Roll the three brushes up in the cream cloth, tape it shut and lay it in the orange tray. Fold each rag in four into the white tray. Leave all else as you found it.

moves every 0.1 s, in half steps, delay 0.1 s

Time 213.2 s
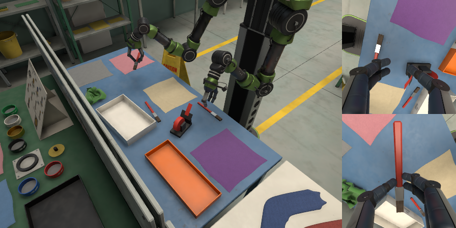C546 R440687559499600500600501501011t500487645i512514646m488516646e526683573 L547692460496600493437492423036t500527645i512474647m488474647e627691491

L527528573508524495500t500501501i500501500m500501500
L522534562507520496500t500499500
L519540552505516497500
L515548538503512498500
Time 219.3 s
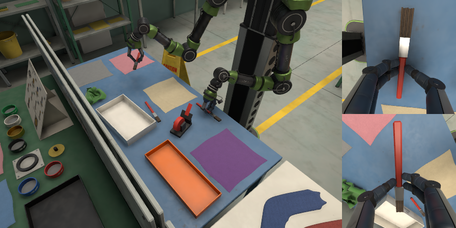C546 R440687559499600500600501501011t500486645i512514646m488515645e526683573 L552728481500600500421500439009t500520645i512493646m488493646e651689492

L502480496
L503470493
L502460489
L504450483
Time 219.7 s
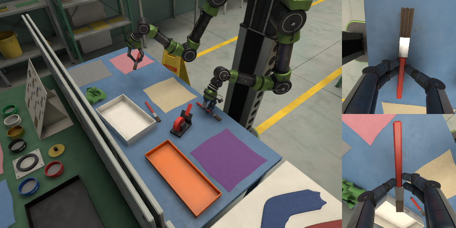C546 R440687559499600500600501501011t500486645i512514646m488515645e526683573 L552726481500600500421500439009t500520645i512493646m488493646e651689492

L505446478
L506444472
L506446468
L507450470
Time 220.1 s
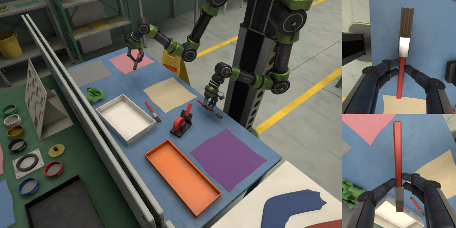C546 R440687559499600500600501501011t500486645i512514646m488515645e526683573 L553717477500600500421500439009t500520645i512493646m488493646e648689493

L506462475
L505474482
L504486491
hold
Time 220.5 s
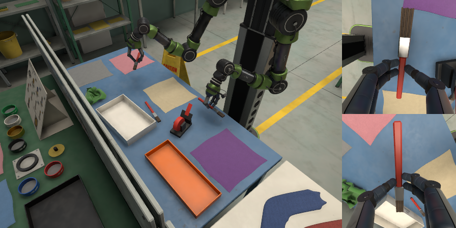C546 R440687559499600500600501501011t500486645i512514646m488515645e526683573 L553710473500600501421500439009t500520645i512493646m488493646e645690494

hold
hold
B500499500
B500493500
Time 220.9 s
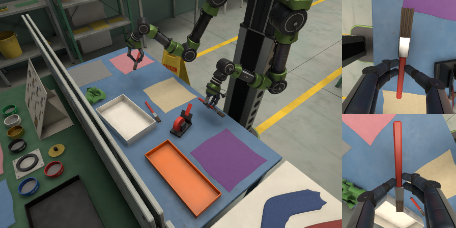C546 R440687559499600500600501501011t500486645i512514646m488515645e526683573 L554709472500600500421500439009t500520645i512493646m488493646e645690494

B500482500
L499498503 B501469500
B501457501
B501448501
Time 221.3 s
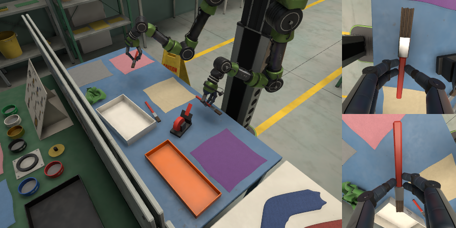C546 R437686564499600500600501501011t500486645i512514646m488515645e522683579 L550709477500600501421500439009t500520645i512493646m488493646e641690500

B501442501
B501440501
B501441501
B501445500
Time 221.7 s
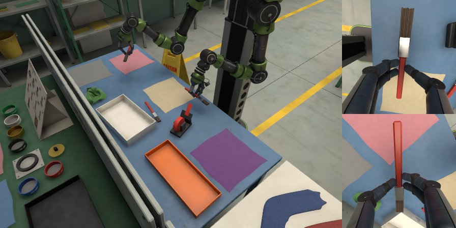C546 R419687586499600499600501502011t500486645i512514646m488515645e507683597 L533709499500600500421500438009t500520645i512493646m488493646e626690519

B500451500
B500460501
B501471501
B501484500
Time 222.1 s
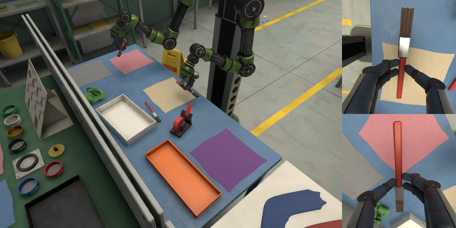C546 R408687600499600499600501502011t500486645i512514646m488515645e494683614 L522709514500600500421500438009t500520645i512493646m488493646e613690536

hold
hold
hold
hold
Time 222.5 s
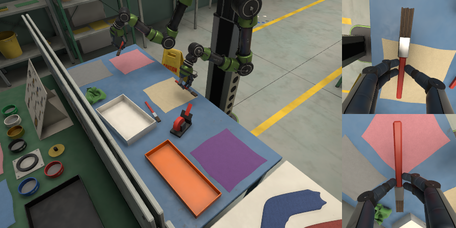C546 R406687602499600500600501502011t500486645i512514646m488515645e491683617 L520709516500600501421500438009t500520645i512493646m488493646e611690539

hold
hold
hold
Rt500515494i500491497m500489496
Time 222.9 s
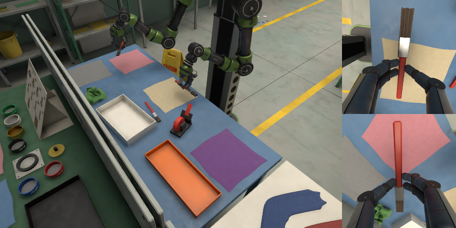C546 R406687603499600499600501502011t500486645i512514646m488515645e491683617 L520709516500600500421500438009t500520645i512493646m488493646e611690539

hold
hold
hold
hold
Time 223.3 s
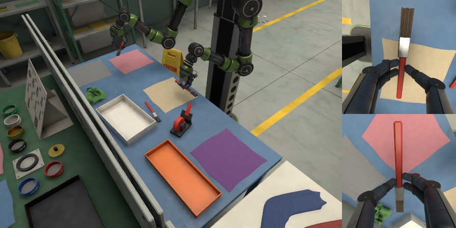C546 R406687603499600500600501502011t500487645i512514646m488516646e491683617 L520709516500600500421500438009t500520645i512493646m488493646e611690539

R508500497 L499500503
R516504492500498500500 L496502505
R533510484 L488506510500502500500
R547518477500496500500 L481510515
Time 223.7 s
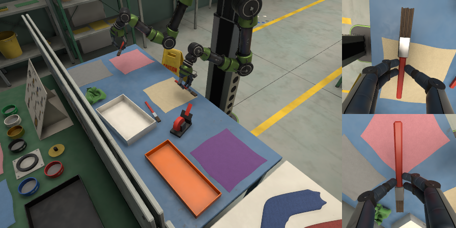C546 R407687602499600500600501502011t500487645i512514646m488516646e492684617 L519710517500600500421500438009t500520645i512493646m488493646e610690539

R561524469500494500500 L472512520500504500500
R570528465500494500500 L469514522
R575530462500494500500 L467516526500504500500
R577530461500494500500 L467516526501504502500
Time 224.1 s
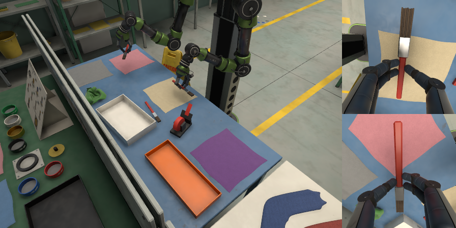C546 R417692597499600500600501505011t500487645i512514646m488516646e501687617 L514712520501600500420501440009t500520645i512493646m488493646e607691537

R577532461499492498500 L467518526
R577532461499492498500 L466516524499504503500
R577532461501492497500 L464516525
R575530462502494499500 L466516524500504500500
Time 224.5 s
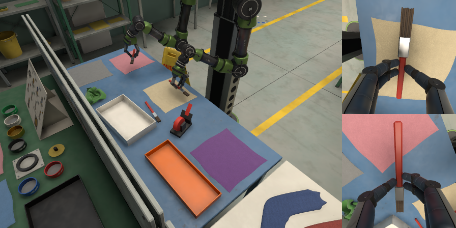C546 R430697590499600500600501510011t500487645i512514646m488516646e513690618 L508715524500600500419500442009t500520645i512493646m488493646e603691537

R575530462500492500500 L468518525500504500500
R572530464500492500500 L469518522
R567528467499492498500 L475520520
R561526469499490498500 L477520517501502502500
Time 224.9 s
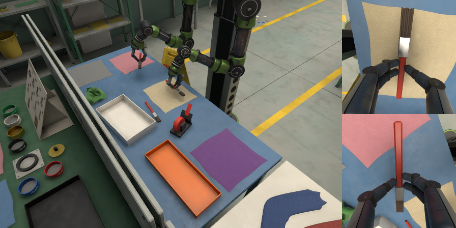C546 R441702585499600500599501514011t500487645i512514646m488516646e524691622 L503718528500600500418500443009t500520645i512493646m488493646e598691536

R553524471499490498500 L486524511
R547522473500488500500 L491528508500502500500
R540518477500488500500 L496526505
R532514480500488500500 L498524504
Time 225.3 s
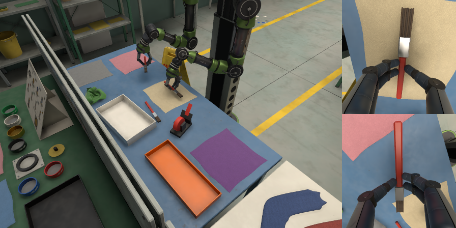C546 R451707579500600500598500520011t500487645i512514646m488516646e531691626 L499723530500600500417500444009t500520645i512493646m488493646e596691536

R522510486 L501518502
R515506490499494498500 L501512502
R510504496
hold
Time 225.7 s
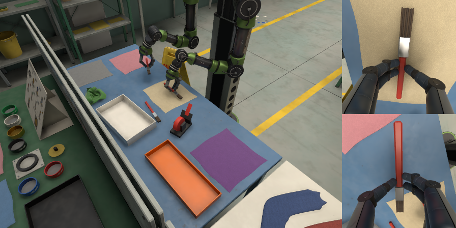C546 R455709576500600500597500525011t500487645i512514646m488516646e533691628 L499726530500600500417500444009t500520645i512493646m488493646e597691536

L502500499
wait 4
R500500500
hold
hold
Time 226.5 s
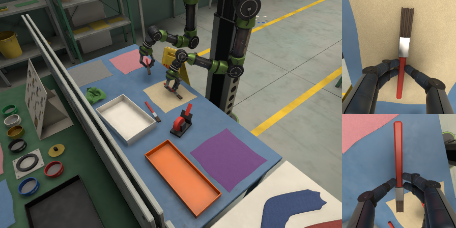C546 R455709576501600500597499526011t500487645i512514646m488516646e533691628 L499726530500600500417500444009t500520645i512493646m488493646e597691536

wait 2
L501500502
L501502502
L501504502
L503504501
L503506501
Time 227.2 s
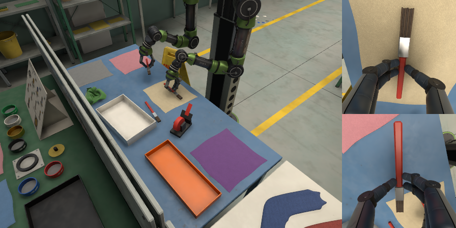C546 R455709576501600500597499526011t500487645i512514646m488516646e533691628 L499726530500600500417500444009t500520645i512493646m488493646e597691536

hold
L502506499
hold
L503506501
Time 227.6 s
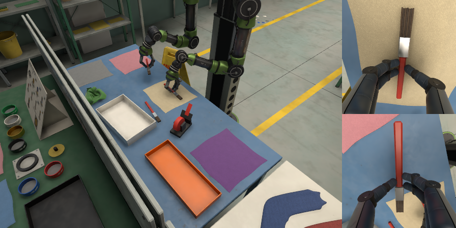C546 R455709576501600500597499526011t500487645i512514646m488516646e533691628 L499727530500600500417500444009t500520645i512493646m488493646e597691536

hold
L501506502
hold
L503498501
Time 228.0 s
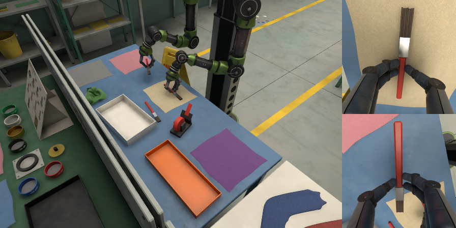C546 R455709576501600500597499526011t500487645i512514646m488516646e533691628 L499728530500600500417500444009t500520645i512493646m488494646e597691536

L503498501
hold
hold
hold
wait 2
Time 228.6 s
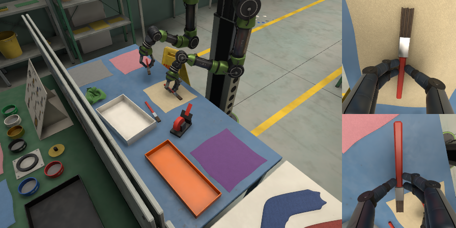C546 R455709576501600500597499526011t500487645i512514646m488516646e533691628 L499728530500600500417500444009t500520645i512493646m488493646e597691536

Lt500489496i500507496m500507496
Lt500494499i500498499m500498499
Lt500499500i500491500m500490500
Lt500500501i500490501m500489501
Li500491500m500490500
Lt500502501
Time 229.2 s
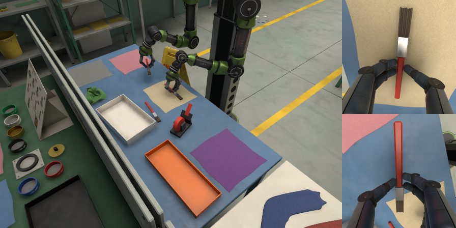C546 R455709576501600500597499526011t500487645i512514646m488516646e533691628 L499728530500600500417500444014t500518645i512488646m488488646e597691536

Lt500504500i500495500m500494500
Lt500505500m500497500
L500498500
Lt500504500i500497500m500498500
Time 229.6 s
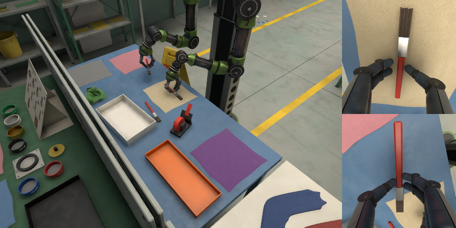C546 R455709576501600500597499526011t500487645i512514646m488516646e533691628 L499728530500600500417500444026t500522645i512480646m488479646e597691536

Lt500504500i500496500m500497500
L503498501
Lt500501500
hold
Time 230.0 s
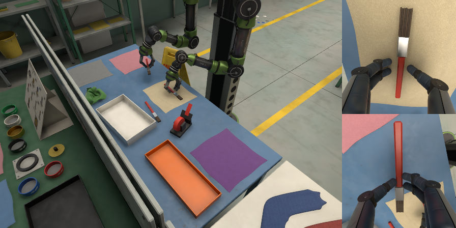C546 R455709576501600500597499526011t500487645i512514646m488516646e533691628 L499728530500600500417500444033t500526645i512476646m488476646e597691536

hold
R507500496 L504492500
R512500490500498500500 L506486498t500501500i500499500m500499500
R524502478500494500500 L513474494
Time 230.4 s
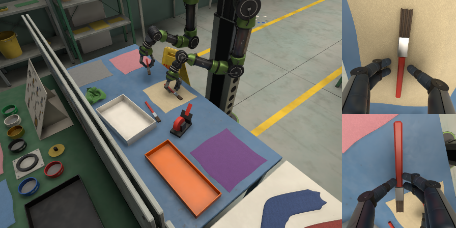C546 R455710576501600500597499526011t500487645i512514646m488516646e533691628 L499727530500600500417500444034t500526645i512475646m488475646e597691536

R536504468500492500500 L518464491m500498500
R548506456499490503500 L528458485i500499500
R554506447498488501500 L538456481500498500500t500501500i500499500
R557506440498484501500 L546462476
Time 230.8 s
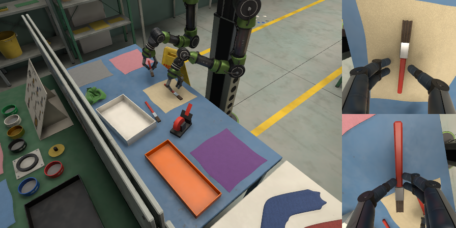C546 R461710570500600500595500530011t500487645i512514646m488516646e534691630 L502721528500600500417500444036t500527645i512474646m488474646e599691536

R558508438500484500500 L554470473500496500500i500499500m500499500
R559508437500482500500 L559478470500496500500
R559508437500484500500 L561480469500496500500t500501500i500499500
R559506437499482498500 L561482469500496500500
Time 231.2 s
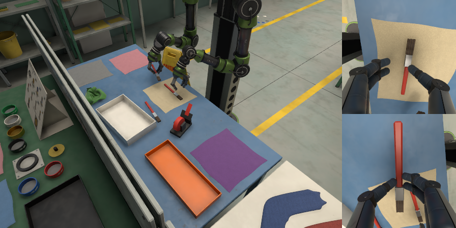C546 R471712559499600500592500539011t500487645i512514646m488516646e533691631 L511716524500600500418500442038t500528645i512473646m488473646e605691537

R558508438499484498500 L563484469t500501500i500499500m500499500
R558508438499482498500 L562486470500496500500
R558510438499484498500 L562488470500496500500
R558512438500484500500 L557490471500494500500
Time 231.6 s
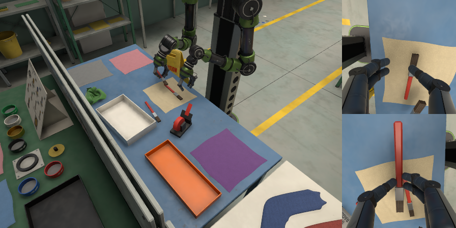C546 R481714549500600500588500548011t500487645i512514646m488516646e531691629 L522714518500600501420500441039t500529645i512473646m488472646e615689539

R556514436500484500500 L556494472499494498500
R555516434499484498500 L553496471497492499500
R554518435497484499500 L552498474497492499500
R548516441497486499500 L549498476500494500500
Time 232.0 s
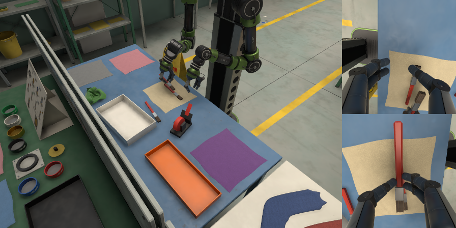C546 R490716537500600501583500556011t500487645i512514646m488516646e529691625 L531713513500600500422500438040t500529645i512472646m488472646e623687543

R543514449498486501500 L541498479500494500500
R533510463500490500500 L533498484
R523508476499492498500 L520500490
R513504487499496498500 L511500495
